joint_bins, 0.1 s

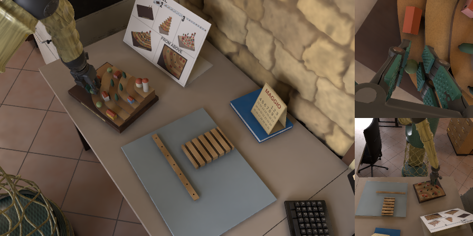R joints 123 -12 32 108 -84 -18 66, 637 153 68, 20 14 -97, 65 -76 2, 21. Torso joints 649. Base. Camera 427 -886 1217, 30 51 -81, 86 -51 0

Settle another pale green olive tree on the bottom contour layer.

127 130 128 129 121 130 133 0 129 128 128 128
